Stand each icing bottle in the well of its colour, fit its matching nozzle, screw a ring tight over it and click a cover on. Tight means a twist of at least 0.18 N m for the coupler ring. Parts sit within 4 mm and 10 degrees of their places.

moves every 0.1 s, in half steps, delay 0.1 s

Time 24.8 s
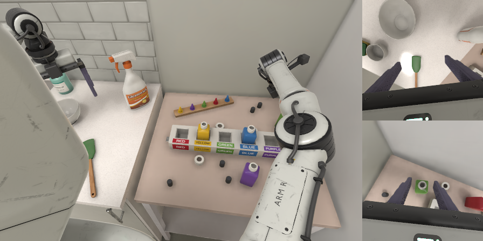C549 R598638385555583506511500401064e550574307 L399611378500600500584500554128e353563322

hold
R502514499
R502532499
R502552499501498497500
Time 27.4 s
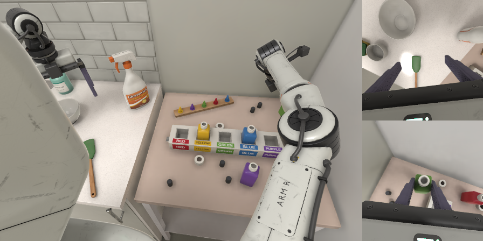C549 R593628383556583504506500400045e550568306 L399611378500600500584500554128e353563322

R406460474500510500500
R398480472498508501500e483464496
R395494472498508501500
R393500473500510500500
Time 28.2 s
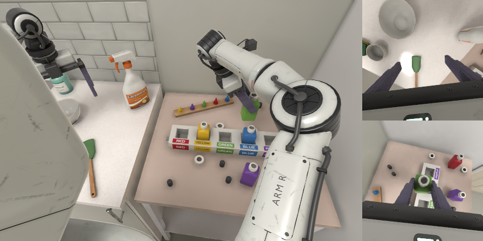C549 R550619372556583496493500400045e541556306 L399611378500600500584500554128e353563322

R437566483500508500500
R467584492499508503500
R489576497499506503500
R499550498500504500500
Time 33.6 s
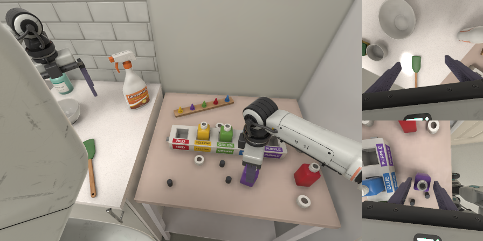C549 R548651328513599494460500408064e580570270 L399611378500600500584500554128e353563322

hold
R500500500
R500500500500500500478
hold
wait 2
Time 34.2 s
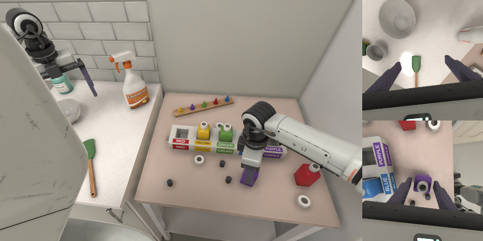C549 R548653328513599494460500408064e580571270 L399611378500600500584500554128e353563322

hold
hold
hold
hold
R501482502500498500500
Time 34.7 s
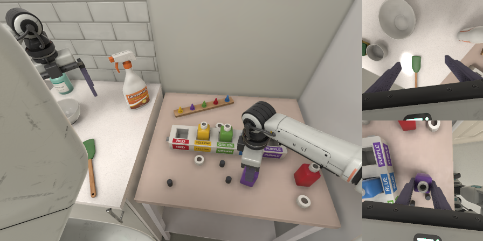C549 R548653328513599494460500408045e580571270 L399611378500600500584500554128e353563322

R503460505500496500500e498482494
R514436519500492500500e494474499
R530422536500488500500
R546436558500486500500
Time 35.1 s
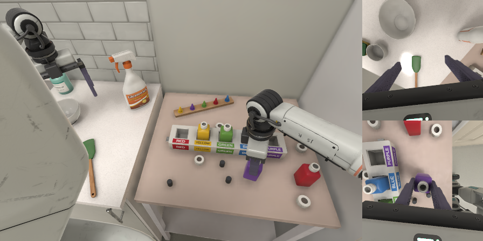C549 R551643331513599495464500407045e579568269 L399611378500600500584500554128e353563322

R559460571500484500500
R566482579500484500500
R568494582502484499500
R568502582501486497500
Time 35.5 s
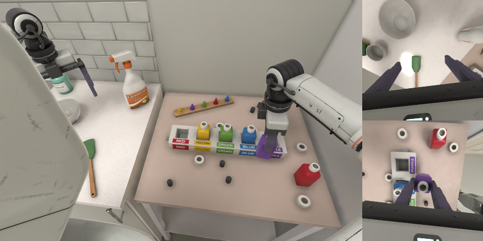C549 R564635346513599496475499403045e576565275 L399611378500600500584500554128e353563322

R563508578501486497500
R547516560502488499500e471506544
R531518537502492499500
R515512516
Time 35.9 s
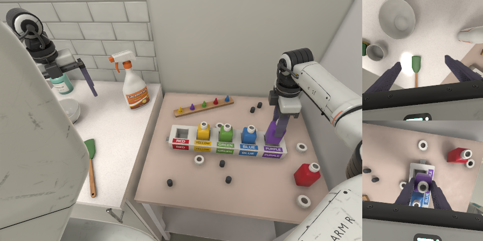C549 R576638361513599497485499401045e569567287 L399612379500600500584500554128e353563322

hold
hold
R500498500
R500500500
R500504500
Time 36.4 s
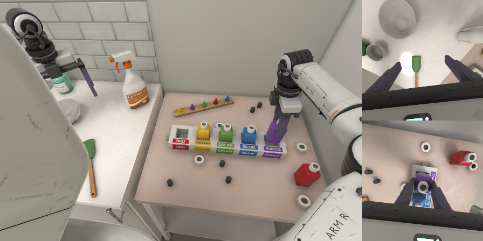C549 R577639362513599498485500401045e568568289 L399611378500600500584500554128e353563322

R500512500
R500522500
R500530500
R500534500
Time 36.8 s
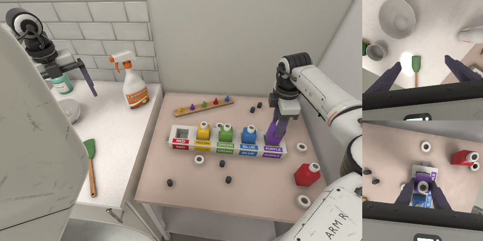C549 R577642362514599498485500401045e568569289 L399611378500600500584500554128e353563322

R500534500
R500532500
R500528500500500500519
R500516500
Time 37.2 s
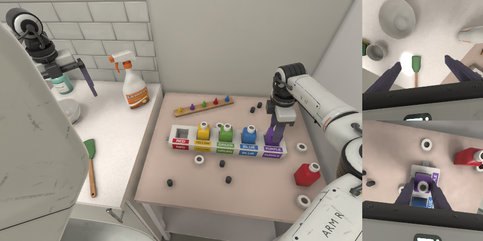C549 R577649362514599498485500401045e569572289 L399611378500600500584500554128e353563322

hold
hold
R499500498
hold
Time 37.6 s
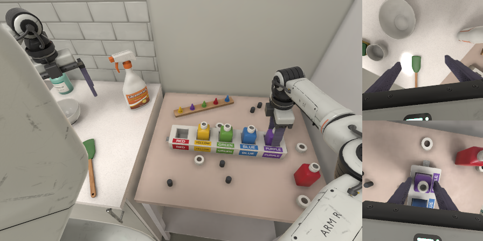C549 R577651362514599498485500401064e569573290 L399611378500600500584500554128e353563322

hold
hold
R500484500
R500464500
R500438500499500491500
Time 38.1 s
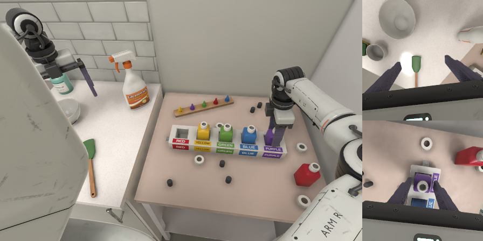C549 R577650362514599498486500401064e569572289 L399612378500600500584500554128e353563322

R504422495498500482500
R517428470497500476500
R530446443496500474500e520464457
R541470427495500473500
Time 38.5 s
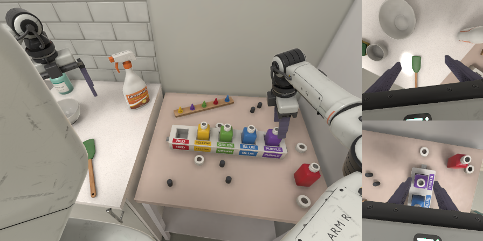C549 R578635359525597497486500401064e569565287 L399612379500600500584500554128e353563322

R544486420496500472500
R545498417496500472500
R545504417495500473500
R544514420494500471500
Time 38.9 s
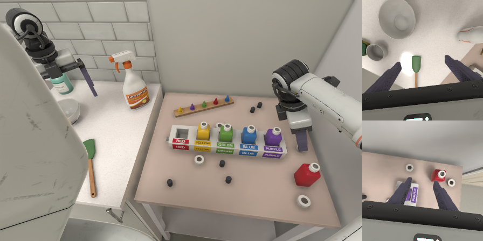C549 R588631342545589495486501401064e576563273 L399612378500600500584500554128e353563322

R540524428495500473500e524532456
R526530451496500479500e516532476
R513528475497500488500
R505518492497500495500
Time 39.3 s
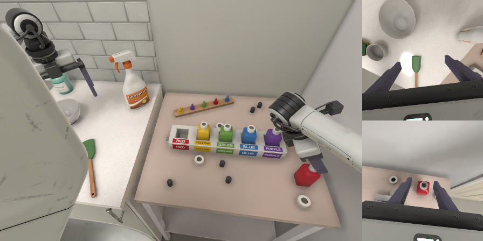C549 R596636327562578492487501401064e581569264 L399611378500600500584500554128e353563322

R501506497499500498500
hold
hold
R500514500
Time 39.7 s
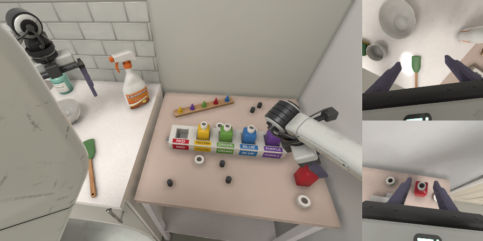C549 R596638326564577492487500401064e582570264 L399611378500600500584500554128e353563322

R500532500
R500550500e500524512
R500560500500502500500
R500554500
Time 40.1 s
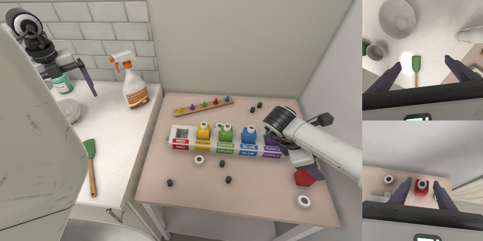C549 R596644326564577491487500401064e582572265 L399611378500600500584500554128e353563322

R500538500
R500518500e501514502
hold
R500500500
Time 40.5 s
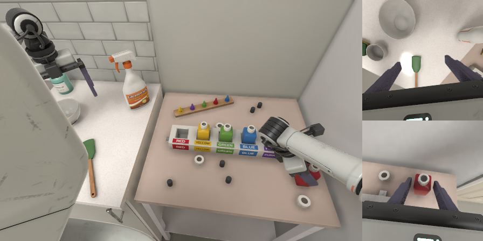C549 R596653326564576491486500401064e581576267 L399611378500600500584500554128e353563322

R500500500500500500478
hold
hold
hold
hold
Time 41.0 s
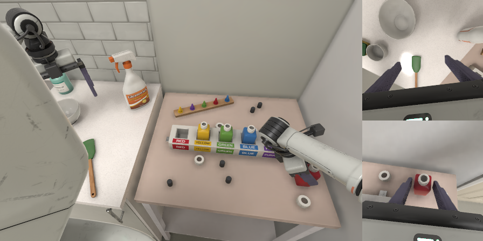C549 R597653326564577491486500401049e582576267 L399611378500600500584500554128e353563322

hold
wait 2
R500482500500496500500
R500458500500492500500
R498428501500484500500
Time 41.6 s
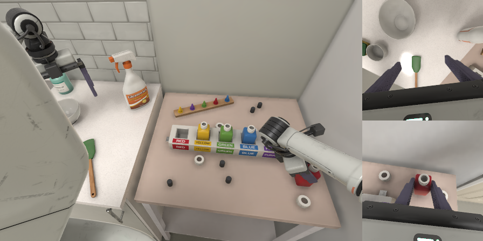C549 R597652326564577491487500401045e582576266 L399612378500600500584500554128e353563322

R498404501500476500500
R497394502500472500500
R489396505500470500500
R464412518499470498500
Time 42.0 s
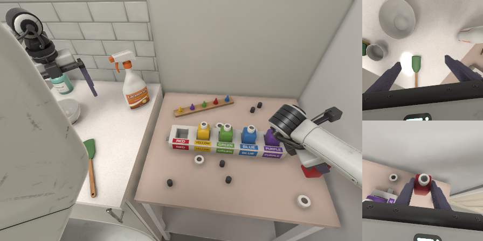C549 R596633326564577503504500400045e584574256 L399611378500600500584500554128e353563322

R438432529499470498500e492470514
R419462540499472498500e489464531
R407486544500472500500e484468543
R403498545500470500500e478470552
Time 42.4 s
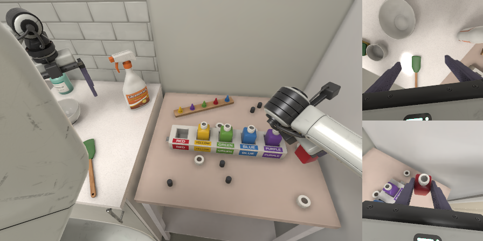C549 R584618332562577517527500404045e583569257 L399612378500600500584500554128e353563322

R403500545500470500500e477470550
R403500545500470500500
R403500545501470502500
R404500546501470502500
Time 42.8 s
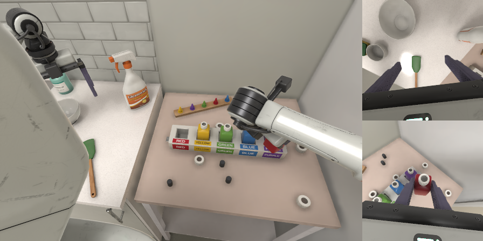C549 R562618342557576531548499412045e578563269 L399611378500600500584500554128e353563322

R404500546500470500500
R403498545500470500500e459476552
R403498545501470502500e459478547
R405498544501470502500e459486547
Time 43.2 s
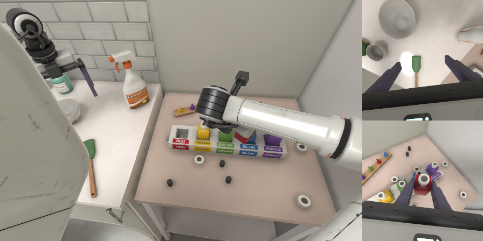C549 R541618352548577542567499425045e570558281 L399612378500600500584500554128e353563322

R405500544500470500500e456488547
R404498546500470500500
R403498545501470502500
R403498545501470502500
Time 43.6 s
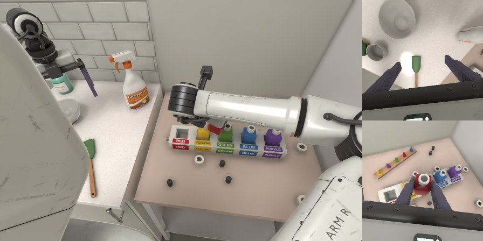C549 R519618363537577552582499442045e560555292 L399612378500600500584500554128e353563322

R405502544502470499500
R409518543502470499500
R419540537501468502500
R447568524501470502500
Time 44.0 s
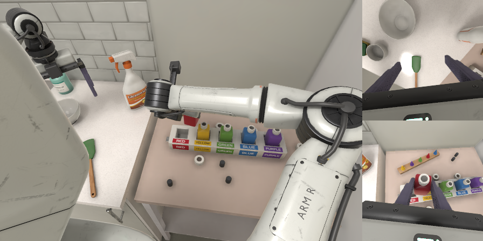C549 R498620373525577559593499462045e549556301 L399611378500600500584500554128e353563322

R475586513500472500500e507538512
R490574504500478500500
R499550498501486502500
R501526497501492502500
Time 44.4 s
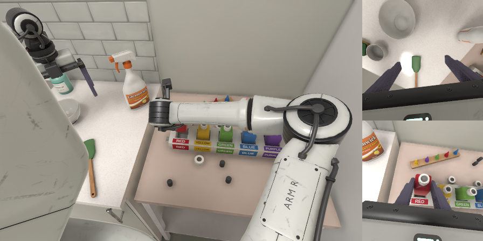C549 R490635377512577563598500482045e549563305 L399611378500600500584500554128e353563322

hold
hold
hold
R502504499
R503512501
